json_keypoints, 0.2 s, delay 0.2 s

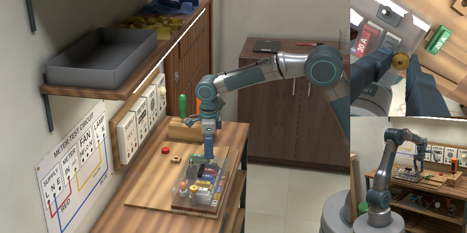R 537 -220 101, 0 0 -100, -13 -99 0, 26. Base. Camera 740 1211 984, -5 -89 -45, -100 8 -4
{"arm": {"points": [537.6, -219.8, 221.4, 540.2, -197.1, 101.4, 534.3, -242.7, 101.4]}, "base": [0.0, 0.0, 0.000]}

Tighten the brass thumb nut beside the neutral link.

{"arm": {"points": [539.9, -218.9, 221.9, 543.3, -188.7, 101.8, 535.6, -249.2, 101.9]}}
